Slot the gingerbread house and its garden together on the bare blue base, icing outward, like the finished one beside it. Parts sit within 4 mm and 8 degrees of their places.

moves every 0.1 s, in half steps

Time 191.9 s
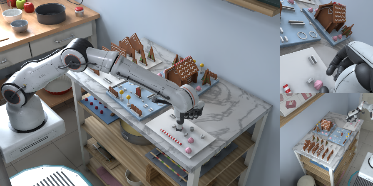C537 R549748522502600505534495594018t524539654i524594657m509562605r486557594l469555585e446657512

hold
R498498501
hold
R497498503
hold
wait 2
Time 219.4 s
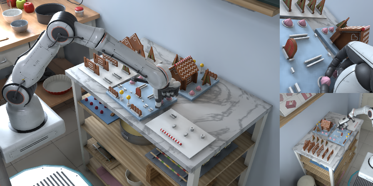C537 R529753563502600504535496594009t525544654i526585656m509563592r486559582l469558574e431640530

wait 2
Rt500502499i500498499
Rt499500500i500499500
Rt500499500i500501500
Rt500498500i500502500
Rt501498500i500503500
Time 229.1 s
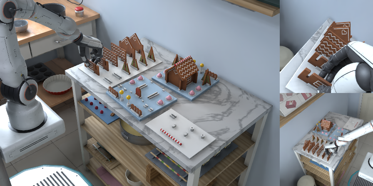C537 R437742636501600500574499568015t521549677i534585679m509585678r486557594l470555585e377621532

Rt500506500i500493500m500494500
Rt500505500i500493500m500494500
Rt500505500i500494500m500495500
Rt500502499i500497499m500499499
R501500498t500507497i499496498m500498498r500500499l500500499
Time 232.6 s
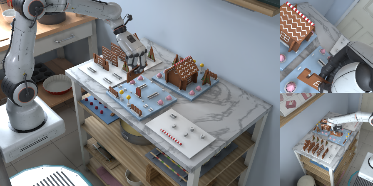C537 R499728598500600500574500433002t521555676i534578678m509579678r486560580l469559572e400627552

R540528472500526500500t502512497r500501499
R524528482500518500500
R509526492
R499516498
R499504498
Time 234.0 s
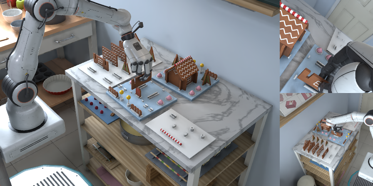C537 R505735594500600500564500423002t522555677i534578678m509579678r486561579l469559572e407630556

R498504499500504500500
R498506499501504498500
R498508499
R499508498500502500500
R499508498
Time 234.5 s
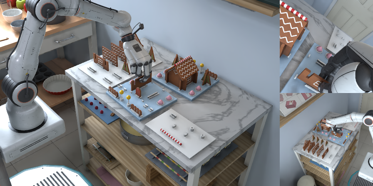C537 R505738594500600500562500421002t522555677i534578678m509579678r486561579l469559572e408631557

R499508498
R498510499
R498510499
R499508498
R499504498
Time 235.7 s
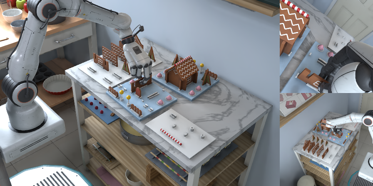C537 R505740594500600500562500421002t522555677i534578678m509579678r486561579l469559572e409631558

hold
Rt501508498i499496499m499497499
Rt500501500i500499500m500499500
Rt500499500i500501500m500501500
Rt500499500i500502500m500502500
Rt500498500i500502500
Rt500498500i500503500m500503500
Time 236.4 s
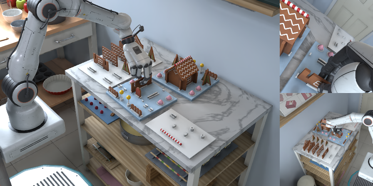C537 R505740594500600500562500421007t522553677i534581679m509581678r486561579l469559572e409631558

Rt500493500i500507500m500507500r500499502l501498503
Rm500505500r500498505l500498504
Rr500497510l501497509
Rr500500507l500499506
Ri499500500r500499504l501499503
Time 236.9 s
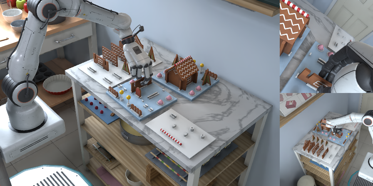C537 R505740594500600500562500421019t522546677i534587679m509587678r486558588l469556580e409631558

Rr500500503l501500502
R498494499i499499499l501500502
R498486499r500500503
R498474499r500500503l500500503
R499462498
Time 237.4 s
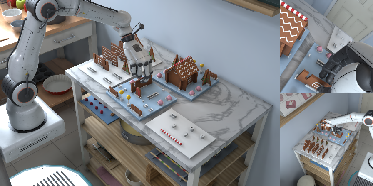C537 R505738595500600500562500421019t522546677i533586678m509587678r486558592l470556582e408631557

R501460498r500499502
R499466498
R498478499
R498490499
hold
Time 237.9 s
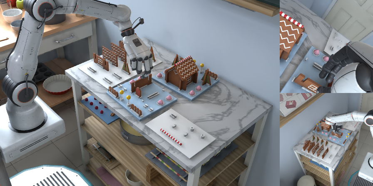C537 R505730595500600500562500421019t522546677i533586678m509587678r486557594l469556584e406630556

hold
R498494499t500496500i500504500m500504500
R496490501t500491500i500510500m500509500
R492490506t500486499i500515500m500514500
R486490511t500483499i500517500m500517500
R483492516500498500500t500482500i500517500m500518500
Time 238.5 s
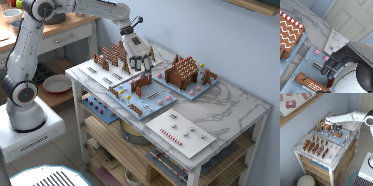C537 R503729596500600500562500421047t521533676i533601678m509601678r486557594l469556584e405629556

R480494517t500482500i500517500m500518500
R475496520500498500500t500482500i500517500m500517500
R472496525500498500500t500482500i500518500m500517500
R469498528500498500500t500482500i500518500m500517500
R468500530500496500500t500482500i500517500m500518500
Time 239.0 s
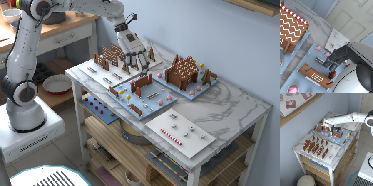C537 R497728603501600500563499423104t521504677i533630678m509629678r486557594l469556584e402629557

R468500530t500482499i500517500m500518500
R469500528t500486498i500509500m500515499
R468500530501498502500i500505499
R468500530502496501500i500503499m500503500
R468500530500496500500
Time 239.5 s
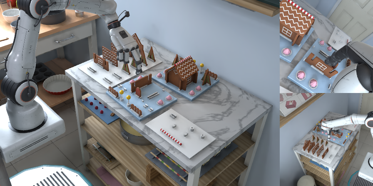C537 R488728612501600500566499425136t521485675i533642679m509649678r486557594l469556584e400629559

R467500528
R466500530502496501500
R468500530502496501500
R469500528
R469502528499498502500
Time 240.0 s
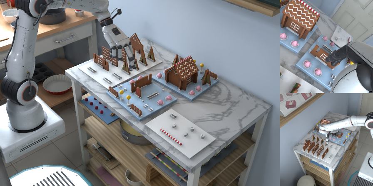C537 R479729620501600500567499426136t521485675i534649677m509649678r486557594l469556584e397629561

R469500528500496500500
R468500530502496501500
R468500530
R469500528500498500500
R469500528500496500500
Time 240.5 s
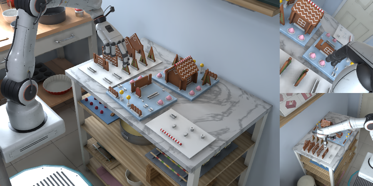C537 R470729629501600499569499428136t521485675i534649677m509649678r486557594l469556584e395630564

R468500530
R468500530501496502500
R469500528
R469500528500498500500
R469500528500498500500
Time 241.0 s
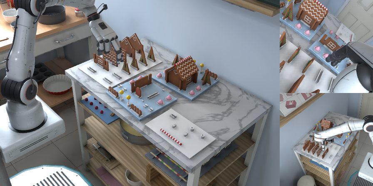C537 R461730637501600499571499430136t521485675i534649677m509649678r486557594l469556584e393631568

R469500528502496501500
R472502525
R474502524500498500500
R475502522500498500500
R477504520502498501500
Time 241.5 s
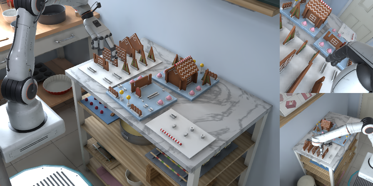C537 R453731645501600499573498432136t521485675i534649677m509649678r486557594l469556584e392633572

R481506515502498501500
R486506511
R489506507
R495508503
R498506499
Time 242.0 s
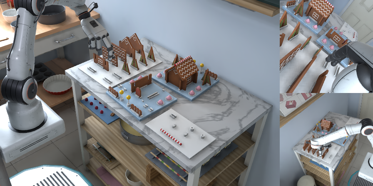C537 R449733648501600500573499432136t521485675i534649677m509649678r486557594l469556584e391634575

hold
hold
R501498496500498500500
hold
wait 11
R499500498
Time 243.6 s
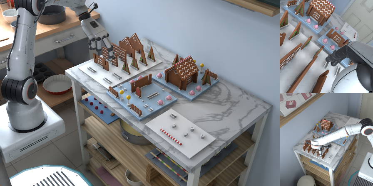C537 R449734648501600500574499433136t521485675i534649677m509649678r486557594l469556584e391634575

R501510496499502502500
R502520494
R501528496
R499528498
R499526496
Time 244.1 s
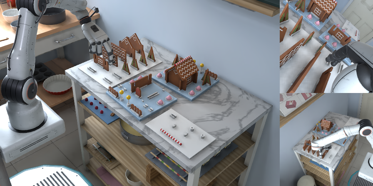C537 R449740648500600499573499432136t521485675i534649677m509649678r486557594l469556584e392635577

R501520496
R501510498
hold
hold
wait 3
R501496496
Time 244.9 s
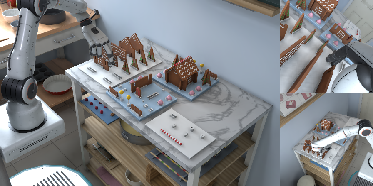C537 R450743648500600499573499432136t521485675i534649677m509649678r486557594l469556584e392636578

hold
R501498496
hold
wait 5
Rt500510502i500497501m500497500
Rt500511502i500491501m500491500
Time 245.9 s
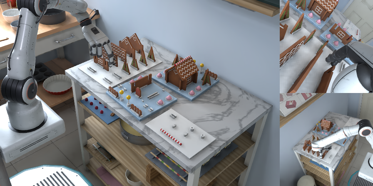C537 R450743648500600499573499432136t521489676i533647678m509647678r486557594l469556584e392636578

Rt500510502i500489501m500489500
Rt500506500i500489500m500489500
Rt500502501i500503500m499500500
Rt500508501i500503500m500499500r500501498l501500498
Rt500512502i500501501m500498500r500500496l501501496
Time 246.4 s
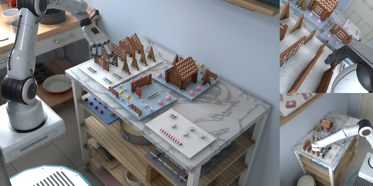C537 R450743648500600499573499432125t522496677i533640678m509643678r486557593l470556583e392636578

Rm500495500r500500496
R499494496t499509501i500496501m500491501r500500496l501501496
R499486498r500500496l501501497
R501474496r500500496l500501497
R507460492500496500500r500501496l500501497
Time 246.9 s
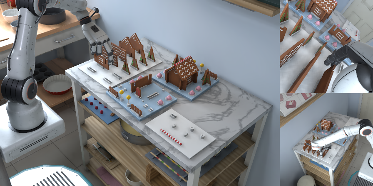C537 R450739648500600499574499433120t521498677i533636680m509643678r486557586l470558577e392635577

R514452481500490500500r499501496l500501497
R531454465500480500500
R546464449499470502500r499501496l500501497
R554472439500466500500
R554478437500464500500
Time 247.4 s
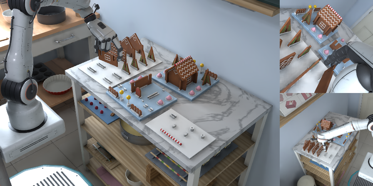C537 R461729637500600499588500453120t521498677i533636680m509643678r486558581l469559573e390628562

R554484439500464500500r500502498l500500499
R556486437501466498500
R556486437501466498500
R556484439501464498500
R556484439501464498500
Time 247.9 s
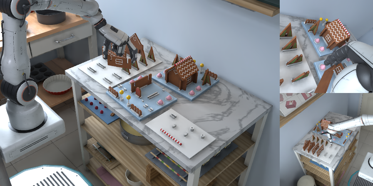C537 R477725621500600499599500486120t521498677i533636680m509643678r486560580l469559572e386623545

R556486437501464498500
R556488437501464498500
R553486441502466499500
R550486444502468499500
R547488447501472498500
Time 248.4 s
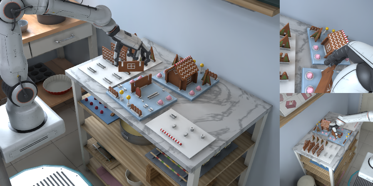C537 R492722605500600500598500519120t521498677i533636680m509643678r486560579l469559572e383622536

R540490456501476498500
R537490461501478498500
R534492464501480498500
R532494464501480498500
R529496465501480498500
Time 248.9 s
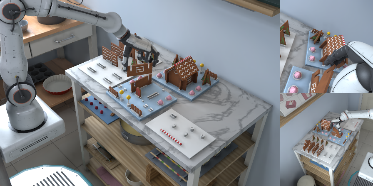C537 R502720595501600500592499540120t521498677i533636680m509643678r486560579l469559572e385622536

R529498465501482498500
R531500465501482498500
R531500465500480500500
R534504462500478500500
R535510460501476498500
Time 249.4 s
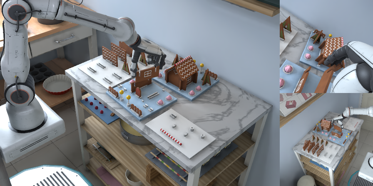C537 R511721586501600500582499557120t521498677i533636680m509643678r486560579l469559572e392623536

R535520458501476498500
R535530460500478500500
R528544471500482500500
R516550482501488498500
R505544489t498507501m501491501r500501500
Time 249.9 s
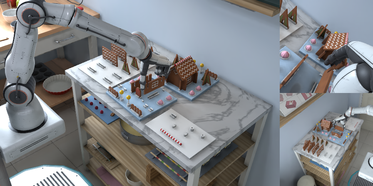C537 R519732578501600501572499570120t521498677i533636680m509643678r486560580l469559572e404626536

R499530496
R498516499
hold
R498498499500500500500
hold
Rt501508501
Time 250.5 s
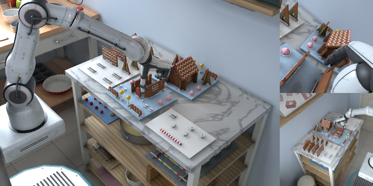C537 R519735578501600501572498570120t520498677i533636680m510643678r486561580l469559572e406626536

hold
hold
R496498501
hold
R498498501
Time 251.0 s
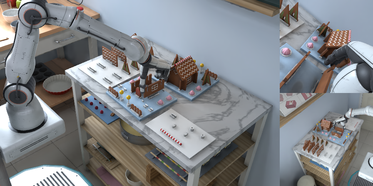C537 R519735578501600501572498570120t521498677i533636680m510643678r486561580l469559572e406626536

hold
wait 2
R497500497
R493504496501500498500
R493506494501500496500
R495506494501498496500
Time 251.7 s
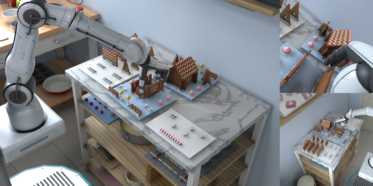C537 R518736577503600501572497570120t521498677i533636680m510643678r486561580l469559572e405626536

R495508496
R496510499
R498510499
R498510499
R498510499
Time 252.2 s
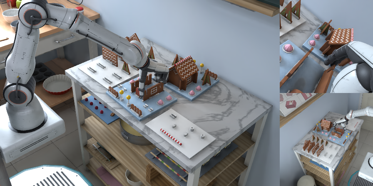C537 R518740577503600501571497570120t521498677i533636680m510643678r486561580l469559572e406626536

R498510499
R498506499
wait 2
R498502499t501505501m499494501
Rt500502500m500498500
Rt500499500i500501500m500501500
Rt500499500i500502500m500501500
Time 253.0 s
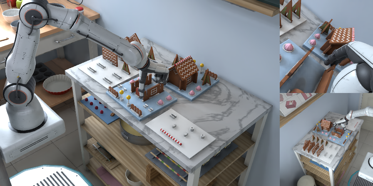C537 R518740577503600501571497570122t521497677i533636680m509644678r486561580l469559572e407627536

R498502499t500498500i500503500m500502500
Rt500498500i500503500m500502500
Rt500492499i500506499m500504500r500499502l500499502
Rt500492499i500506499l501497504
Rt500493499i500505499r500497509l501497508
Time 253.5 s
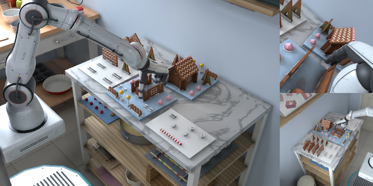C537 R518741577503600501571497570136t521489676i534644679m509648678r486560581l469558574e407627536

Rm500499499r500498506l501499505
R498494499i500503499m500499500l501499504
R498484499r500500503l501500502
R498472499l500500502
R498462499r500500503l500500503
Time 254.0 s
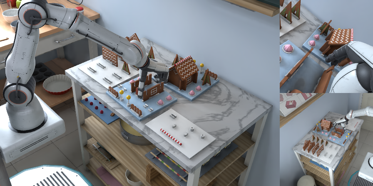C537 R518738577503600501571497570136t521486676i534647677m509648678r486558589l470556581e406626536

R500456500r500500503
R500462500r500500503l501500502
R498476499499500502500r500500503l501500502
R498488499
hold
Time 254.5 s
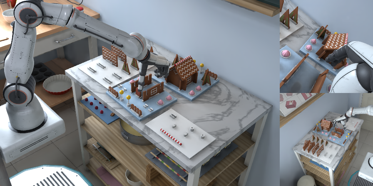C537 R518730577503600501571497570136t521486676i534647677m509648678r486558594l470556585e403625535

R498498499
hold
Rt500502501i500496501m500497500
R497498503t500508501i500490501m500492500
R496498507t500511501i500488500m500489500
R493498510t500512501i500490500m500489500
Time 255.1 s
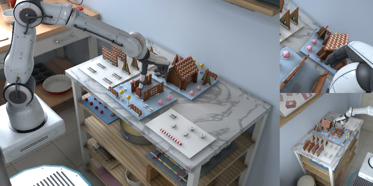C537 R517730578503600501571497570122t521494677i533635678m509638678r486558594l470556585e402625535

R490498514t500508500i500491499m500488500
R489498516i500489500m500488500
R486498519i500489500m500488500
R485500523t500501498i500488500m500488500
R484498525t500508500i500489500m500488500
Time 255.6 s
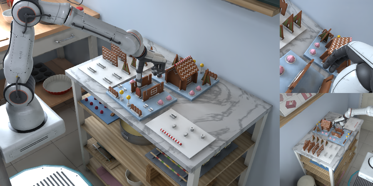C537 R514730583503600501571497570096t521501677i533619678m509620678r486558594l470556585e400625536

R481498528t500511500i500489500m500488500
R481498530500502500500t500511500i500488500m500488500
R480498532t500510500i500488500m500488500
R480498532t500511500i500488500m500487500
R478498533499500502500t500511500i500488500m500487500
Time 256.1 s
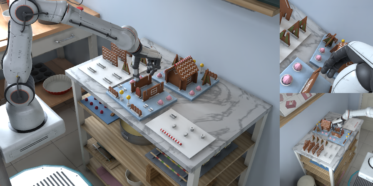C537 R509730592503600501572498569060t521519677i533600678m509600678r486558594l470556585e397624537

R480498534t500511500i500487500m500487500
R480496534t500511500i500488500m500489500
R480496532t500512500i500494500m500494500
R480498532t500512500i500497500m500497500
R478500531t500513500
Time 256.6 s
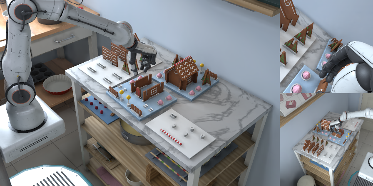C537 R503730601502600500572498569030t521536677i534588678m509588678r486558594l470556585e395623539

R478500531t500505500i500499500m500499500
R480498532500502500500t500504499i500497499m500497499r500500499l500500499
R480496534t500503500i500499500m500500499r500499500l500499500
R480496534t500503499m500499499l501500500
R480498532t500506498i500498499m500498499r500500498l501500498
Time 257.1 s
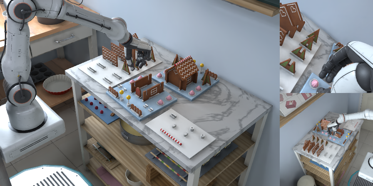C537 R498730610502600500573499569021t521544676i534586678m509586677r486557594l470555585e393623540

R480498532t500503500i500501500m500501501r499500500l500501500
R478498531t500502500i500499499m499500500
R478498533501500502500t500504500i500498500m500499500r500500498l500500498
R480498532t501509498i499496499m500495498r500500496l501501496
R480498532t500499501i500502501m500501501r500500501l501500501
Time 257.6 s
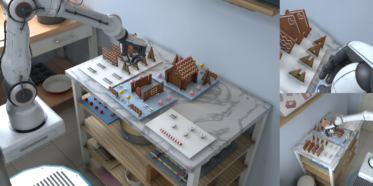C537 R492730620501600500573499569010t522552675i533583677m509583677r486557590l470556581e392623541

R480498532500502500500m500503501l500500502
R480498532r500500503
R481498528l500500501
R484500526
R484500525
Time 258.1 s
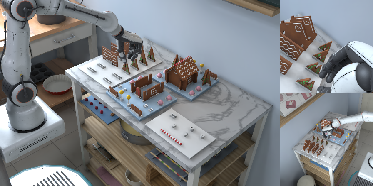C537 R487730628501600500573499568019t521546677i534586678m509587678r486557594l469556585e392623543

R485502521
R487504517
R489506516
R493506510
R494506507
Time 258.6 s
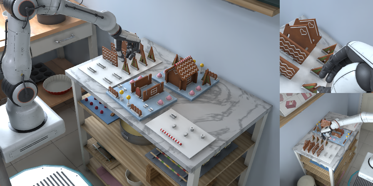C537 R484731633501600500573500568019t521546677i534586678m509587678r486557594l469556585e392624545

R496506501
R498504499
hold
hold
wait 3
R499498496
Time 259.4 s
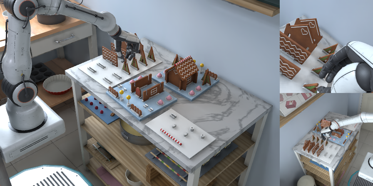C537 R484732633501600500573499568019t521546677i534586678m509587678r486557594l469556585e392624545

hold
hold
R500502500
R501512498499502502500
R501524498
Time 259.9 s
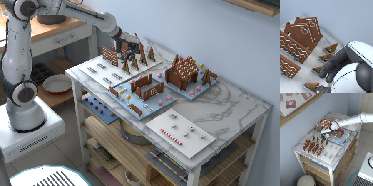C537 R484734633500600500574500567019t521546677i534586678m509587678r486557594l469556585e393624545

R501534498
R499536498
R499532498
R499524498
R499514498
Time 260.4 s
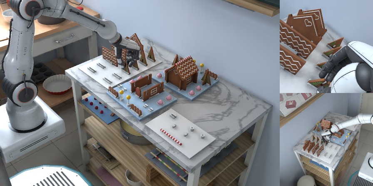C537 R484743632500600500574500567019t521546677i534586678m509587678r486557594l469556585e396625548

hold
hold
hold
Rt500506500i500494500m500495500
hold
Rt500506500i500494500m500495500
